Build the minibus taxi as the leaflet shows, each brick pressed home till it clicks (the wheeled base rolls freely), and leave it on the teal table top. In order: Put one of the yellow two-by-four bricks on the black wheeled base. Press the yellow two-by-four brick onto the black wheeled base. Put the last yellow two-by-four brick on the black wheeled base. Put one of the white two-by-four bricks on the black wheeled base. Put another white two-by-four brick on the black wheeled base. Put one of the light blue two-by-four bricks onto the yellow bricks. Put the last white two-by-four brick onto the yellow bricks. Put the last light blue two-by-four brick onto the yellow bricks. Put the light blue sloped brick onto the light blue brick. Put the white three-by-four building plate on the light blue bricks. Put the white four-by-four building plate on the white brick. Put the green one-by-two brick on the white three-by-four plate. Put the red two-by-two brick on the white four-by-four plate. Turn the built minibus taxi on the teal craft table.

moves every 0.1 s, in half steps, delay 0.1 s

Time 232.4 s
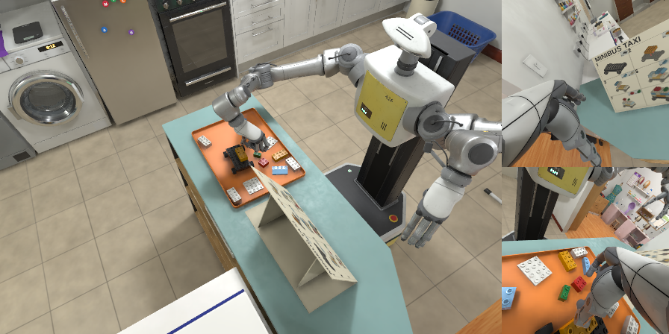C553 R495752466501600499593499462032t514517624i517584625m507547580r489544571e501724549 L601699350500600500561500579104t509510633i525388635m506387635r489387631e707654381

R549498507500444500500e489448474
R549498507502444501500e492450473
R550498505501444498500e493450469
R550500505501444498500e496454464
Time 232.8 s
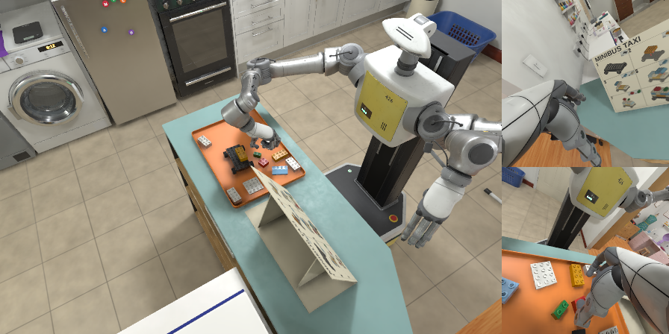C553 R505752467501600500600499503032t514517624i517584625m507547580r489544571e499713544 L601699350500600500561500579104t509510633i525388635m506387635r489387631e707654381

R549506507501444498500e497458464
R547512506501446498500e499456465 Le496504494
R539524505501456498500e498466469
R528532505500468500500e499480476
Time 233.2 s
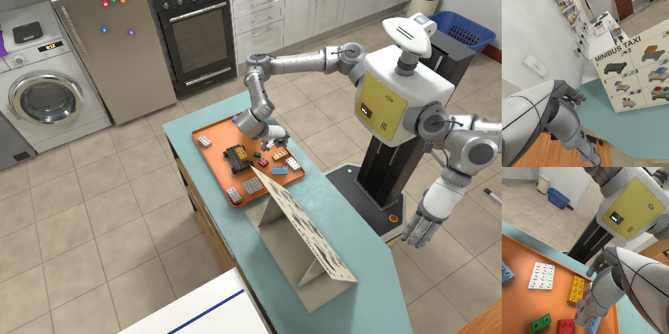C553 R515755468502600501590498543032t514517624i517584625m507547580r489544571e498704537 L601699350500600500561500579104t509510633i525388635m506387635r489387631e707654381

R516526504500482500500e499490482
R507510503
hold
R501498503500500500500
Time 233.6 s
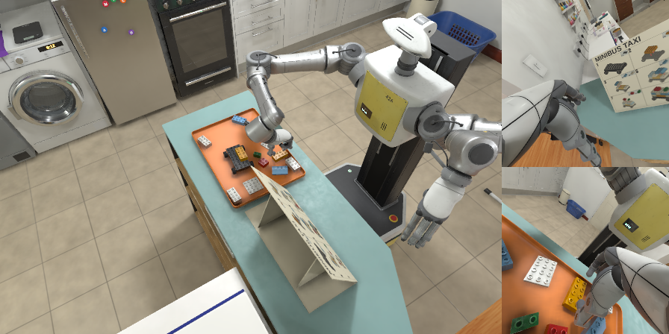C553 R518759468502600501585498553032t514517624i517584625m507547580r489544571e499703536 L601699350500600500561500579104t509510633i525388635m506387635r489387631e707654381

hold
R501508503
R500520504
R500526504
R499522502
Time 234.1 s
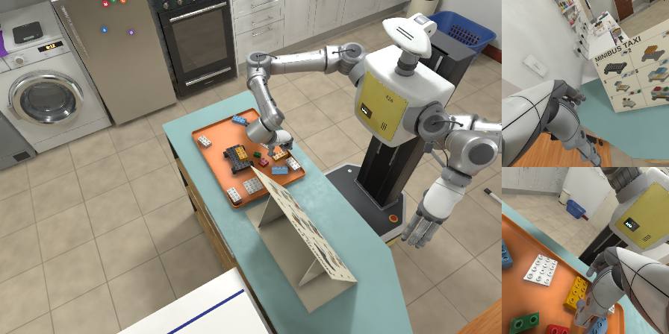C553 R518762468502600502585497553032t514517624i517584625m507547580r489544571e499705536 L601699350500600500561500579104t509510633i525388635m506387635r489387631e707654381

R499514502
hold
hold
hold
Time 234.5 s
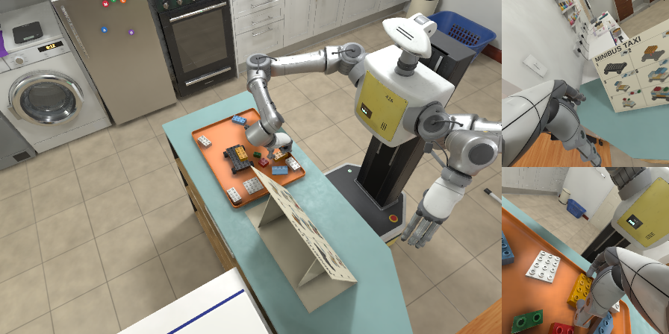C553 R518764468502600501585498553033t514517624i517584625m507547580r489544571e499706536 L601699350500600500561500579104t509510633i525388635m506387635r489387631e707654381

R501502503t500502499i500497499
Rt501504499i500495499
R503502503t501504499
Rt501504499i501497499
Rt500501501i501497499m500500499
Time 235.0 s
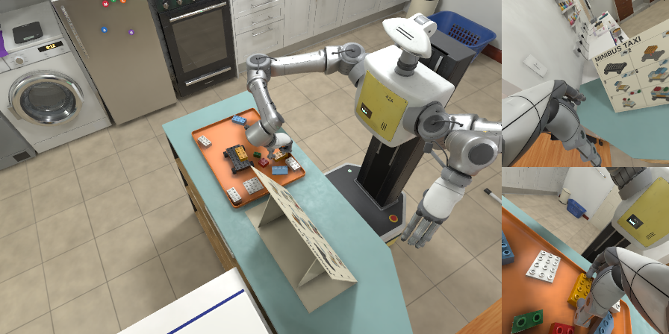C553 R518765468502600501585498553029t514519623i516581624m507547580r489544571e499706536 L601699350500600500561500579104t509510633i525388635m506387635r489387631e707654381

Rt500504500i501494498m500500497r500500497
Rt500504500m500500496
Rt500505500r500500497
R499494502t500505500m500500497r500500497
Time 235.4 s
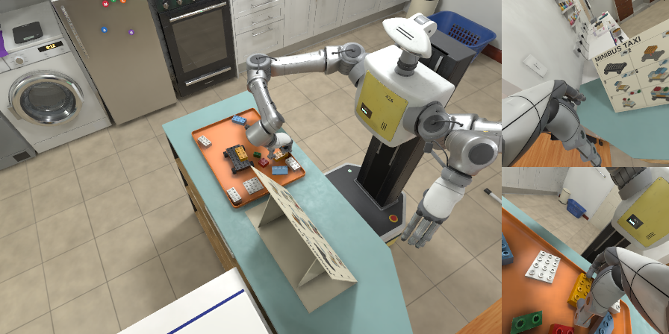C553 R518765468502600501585498553029t514518623i517580623m507547577r489544568e499706536 L601699350500600500561500579104t509510633i525388635m506387635r489387631e707654381

R499484502m500500497r500500497
R501456503e500464496
R499428502500502500500t500505499m500500497r500501497e502432496
R487414501500516500500e503430508
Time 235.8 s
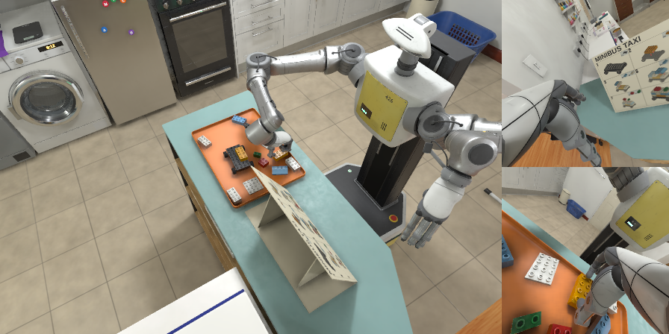C553 R518758468502600502585498553028t514519623i517579623m507547574r489544565e499698536 L601699350500600500561500579104t509510633i525388635m506387635r489387631e707655381

R470418499500532500500m500500497r500501498e504446517
R454446496500546500500e502470520
R446478495500554500500m500501498r500501499e501488524
R443496496500558500500e499500528
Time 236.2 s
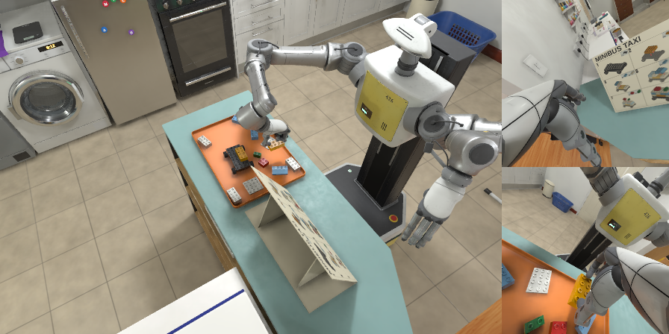C553 R510744467502600501596498529028t514519623i517579623m507547570r489545563e499690541 L601699350500600500561500579104t509510633i525388635m506387635r489387631e707654381

R443498496499560502500e499510530
R443498496497560501500
R443500496497558501500
R444500494499558502500
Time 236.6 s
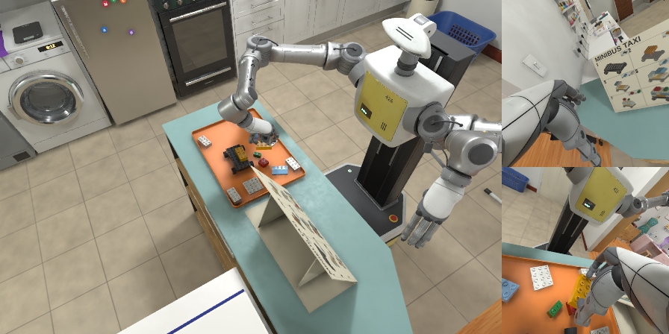C553 R498744465502600500599498485029t514519623i517579623m507548570r489546562e499692547 L601699350500600500561500579104t509510633i525388635m506387635r489387631e707655381

R444500494499560502500
R443500496497560501500e503494529
R445500497497560501500
R443498496497560501500
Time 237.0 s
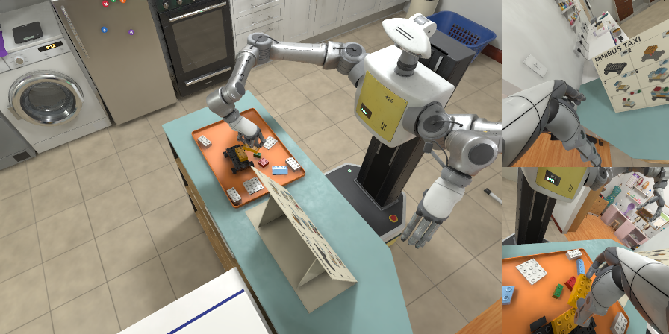C553 R486744464502600499583498444029t514519623i517579623m507548570r489546562e500691553 L601699350500600500561500579104t509510633i525388635m506387635r489387631e707655381

R444500494497560501500
R444508494499558502500
R448518496499554502500e504494517
R467530497497538501500
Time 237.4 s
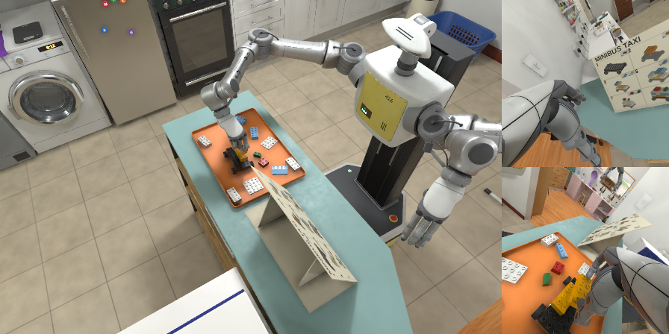C553 R473745462502600499551498414029t514519623i517579623m507548570r489546562e501690558 L601699351500600500561500579104t509510633i525388635m506387635r489387631e707654381

R487538499497518501500
R497530501
hold
hold
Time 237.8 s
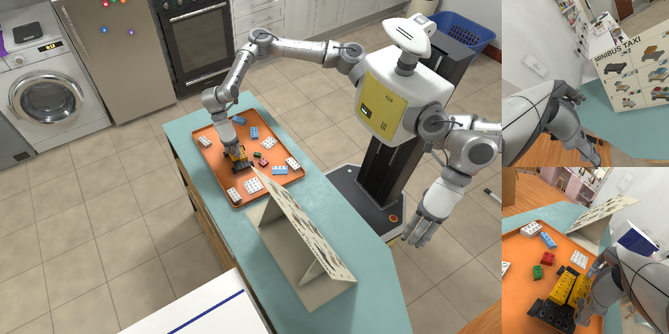C553 R470752461502600498540497408029t514519623i517579623m507548570r489546562e500692559 L601699351500600500561500579104t509510633i525388635m506387635r489387631e707654381

hold
hold
hold
hold
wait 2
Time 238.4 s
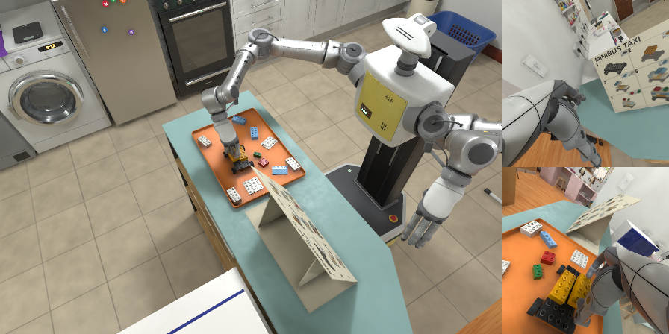C553 R470752461501600497540497408029t514519623i517579623m507548570r489546562e500692559 L601699350500600500561500579104t509510633i525388635m506387635r489387631e707654381

R503504503502504501500
R505512504503508503500
R505514504
R503512503
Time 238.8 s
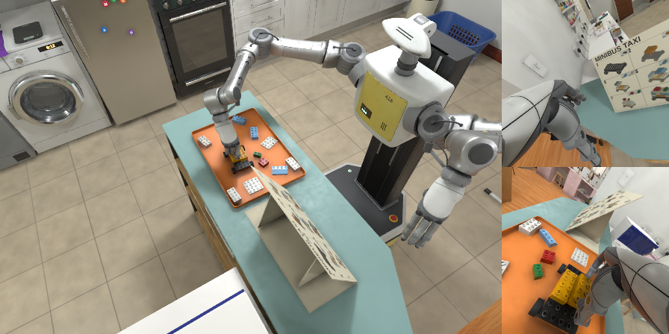C553 R470754462500600499537499407029t514519623i517579623m507548570r489546562e501692560 L601699350500600500561500579104t509510633i525388635m506387635r489387631e707654381

R503508503500502500500
R503506503
R503504503500500500500
R503506503
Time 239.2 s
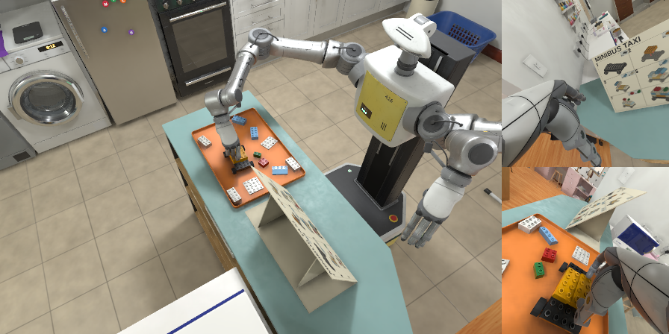C553 R471756462500600499536499407029t514519623i517579623m507548570r489546562e501692560 L601699350500600500561500579104t509510633i525388635m506387635r489387631e707654381

R501512503
R501524503
R501534503
R498540504
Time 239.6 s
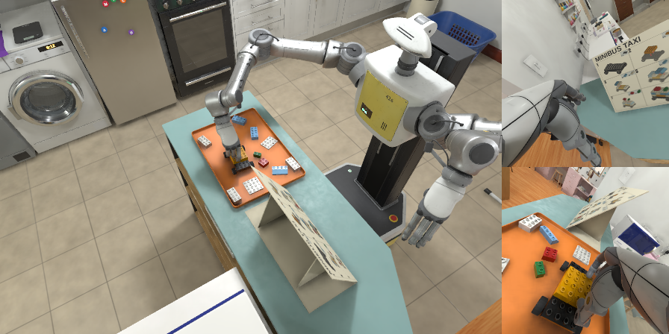C553 R471757462499600498536499407029t515519622i517580622m507548570r489546562e500694560 L602699351500600500561500579104t509510633i525388635m506387635r489387631e707654381

R500538504
R500532504
R500516504e499502497
R500498506e500494500
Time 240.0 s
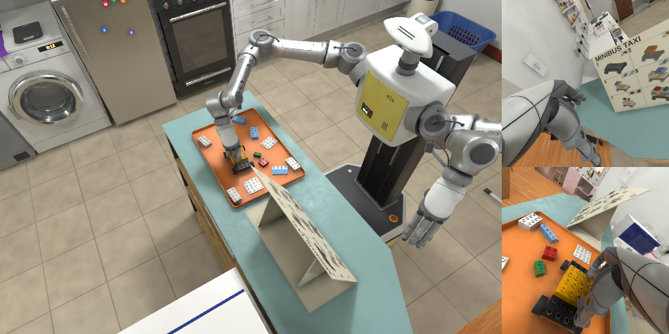C553 R471757462499600499536499407029t515519621i517580622m507548570r489546562e500694559 L602699350500600500561500579104t509510633i525388635m506387635r489387631e706655380

R500496504e501496503
Re500500500
hold
hold
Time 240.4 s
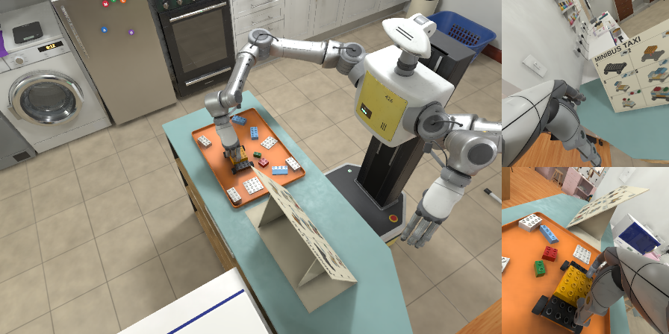C553 R470757462500600499536500407029t515520623i517580623m507548570r489546562e500693560 L601699351500600500561500579104t509510633i525388635m506387635r489387631e707655381

hold
R501498503t500503500
Rt500501500i500498500
Rt500500501i500501500
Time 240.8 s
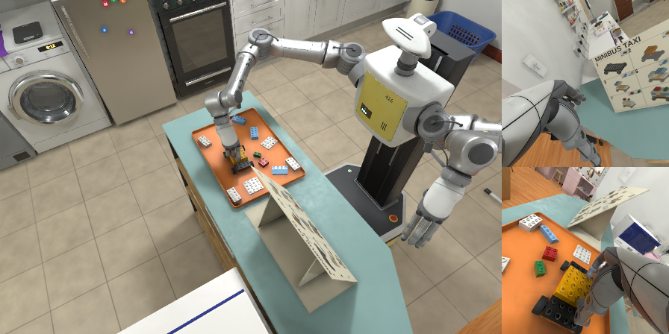C553 R470757462500600499536500407029t514519623i517580623m507548570r489546562e501693560 L601699350500600500561500579104t509510633i525388635m506387635r489387631e707655381

R502496501t500499501
Ri500502500
R501496503t500498502
R501494503t499495504i500506504m500499504r500499504
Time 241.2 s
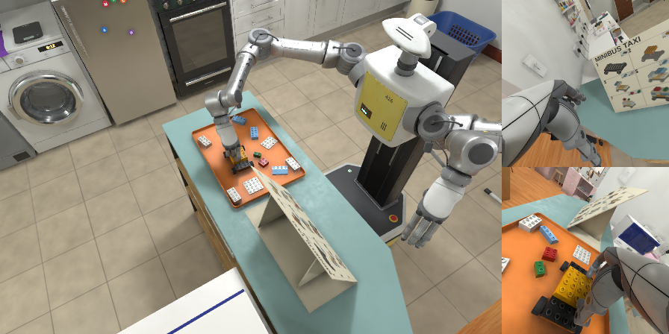C553 R470756462500600499536499407031t514518624i517582623m507548570r489546562e501693560 L601699350500600500561500579104t509510633i525388635m506387635r489387631e707655381

R501486503t498492505i499506505m500499507r500499506
R502470501t499494503m500499508r500499506
R502456501m500500506r500499505
R503466503t500502499
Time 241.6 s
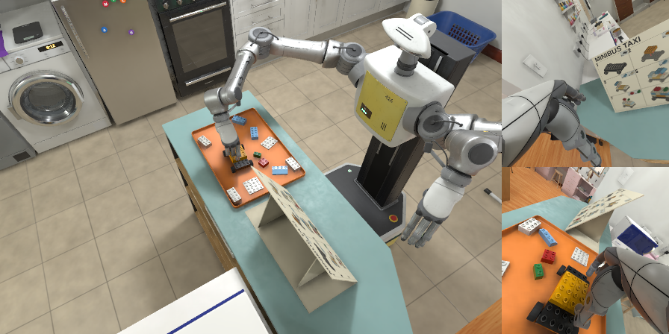C553 R470751462500600499536499407040t513511629i516588628m507547578r489544569e501690560 L601699350500600500561500579104t509510633i525388635m506387635r489387631e707655381

R503488503m500500502
hold
Rr500500501
hold
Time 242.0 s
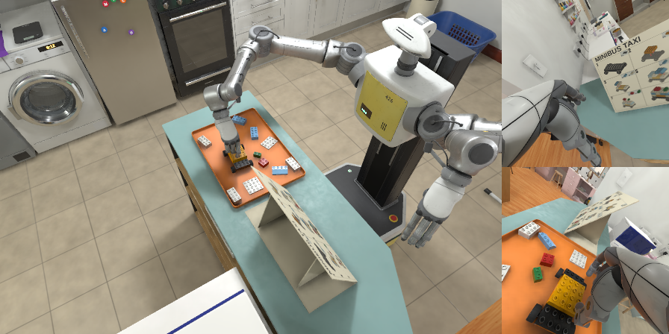C553 R471749462500600499536499407038t513514628i516588628m507547580r489544571e501690560 L601699350500600500561500579104t509510633i525388635m506387635r489387631e707655381

hold
Ri501501501m500500501
Rt499495503i502507505m499501512
Rt497487506i504516507m499515537
Rt497482506i505517506m499539550
Rt497484503i506512502m501561539
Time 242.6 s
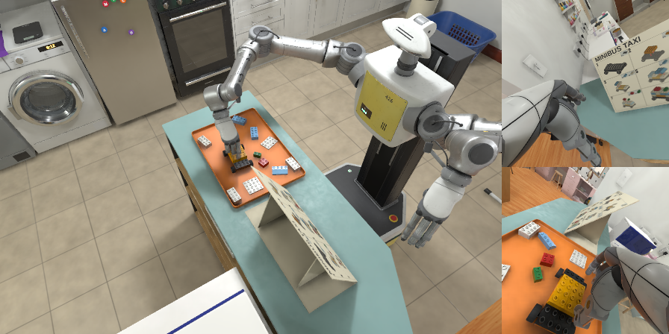C553 R471749462500600499536499407057t511504633i519601635m505553607r489544571e501690560 L601699350500600500561500579104t509510633i525388635m506387635r489387631e707655381

Rt498489499i503505500m501550517
Ri504504499m501528502
hold
hold
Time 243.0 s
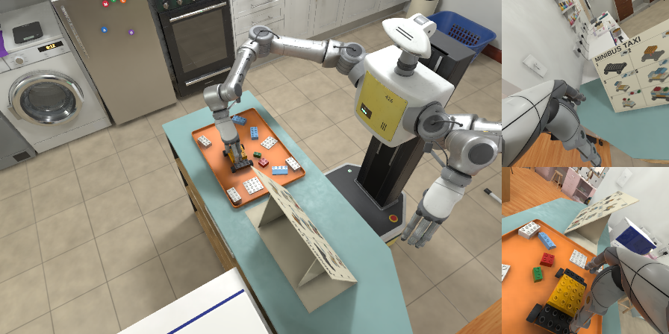C553 R471749462500600499536499407104t509490633i524611635m506611635r489544571e501690560 L601699350500600500561500579104t509510633i525388635m506387635r489387631e707655381

R502486475500496500500t501504501i501498500m500495500
R501474444500494500500t501507501i500494500m500491500e490492435
R500478411500490500500t502510501i500491500m500489500e490494403
R500488390502486501500t502510500i500490500m500495500
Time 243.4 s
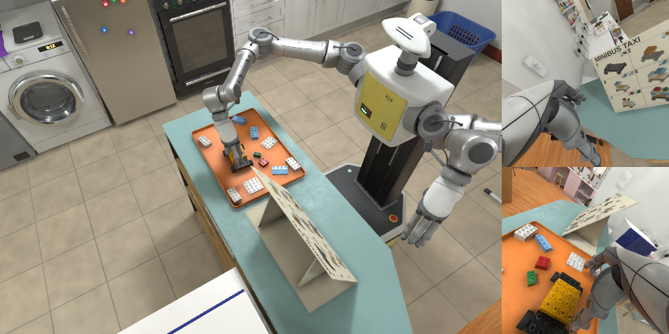C553 R470746454500600499539499408094t510495634i526607635m506605635r489544571e500689549 L601699351500600500561500579104t509510633i525388635m506387635r489387631e707654381

R502496380502486501500t501503500i500495500m500495500
R504502380499486502500t501503500i500495500m500496500
R504524396499488502500t500503500i500498500m500498500
R503546415499490502500t501513500i500494500m500495500r500500498e527534377
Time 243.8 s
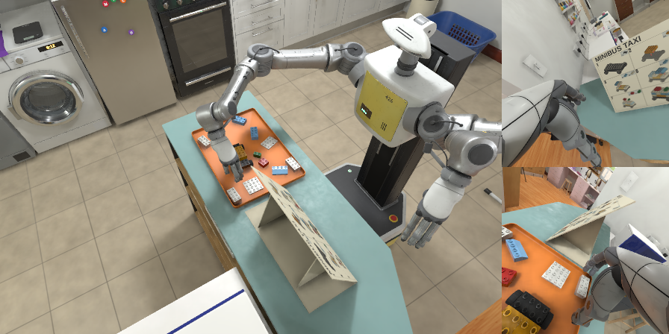C553 R471747428501600500549500413080t511502634i526598635m506598635r489544571e502694519 L601699350500600500561500579104t509510633i525388635m506387635r489387631e707654381

R501554451t500501500i500499500m500499500r500499500
R499548480498498504500t500498500
R498530499i500502500r500500501
hold
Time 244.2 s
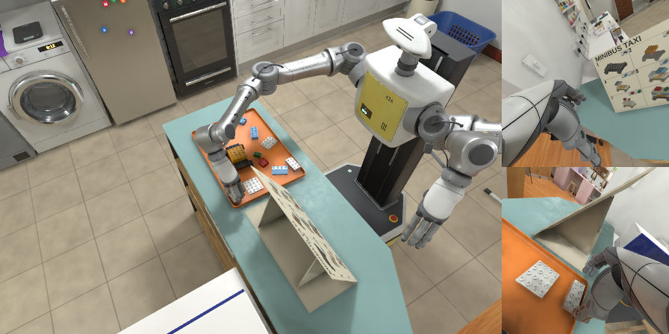C553 R471757419500600500552500415075t511505634i526596635m506597635r489543571e504700509 L601699350500600500561500579104t509510633i525388635m506387635r489387631e707654381

hold
R504498502
R501500503
R497510507
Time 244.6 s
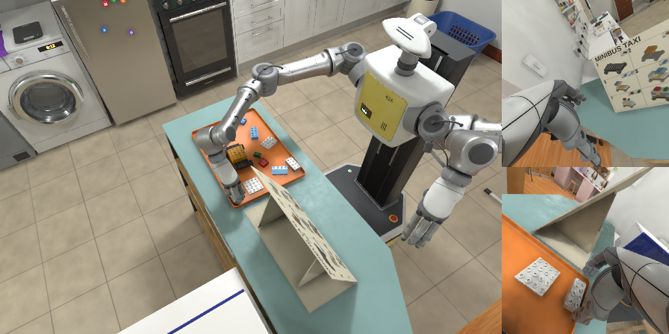C553 R471758418500600500552500415076t511505634i526597635m506597635r489543571e504700509 L601699350500600500561500579104t509510633i525388635m506387635r489387631e707654381

R495520511
R498520510
R500514506
R498506510
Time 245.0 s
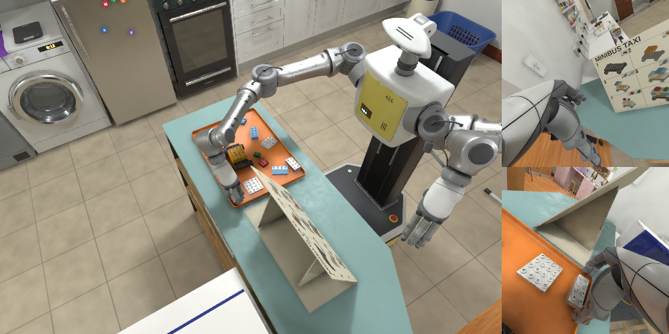C553 R470762420500600500552500415076t511505634i526597635m506597635r489543571e504702510 L601699350500600500561500579104t509510633i525388635m506387635r489387631e707654381

R497502514
R495498517
R493498517
hold
